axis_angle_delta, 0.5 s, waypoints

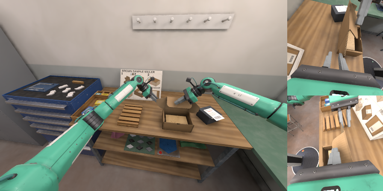R 678 -129 190, 0 71 -70, 100 0 0, 0. L 743 7 153, 1 -70 -71, -100 -2 0, 22. Base. Camera 145 12 594, 82 13 -56, 15 -99 0

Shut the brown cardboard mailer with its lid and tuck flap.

right position: 0.0 0.0 -0.1; rotation: -0.99 0.15 0.00 0.1
left position: -3.7 -3.1 0.0; rotation: -0.17 0.98 0.11 0.2; gripper: 4.5
base: 0.0 0.0 0.0
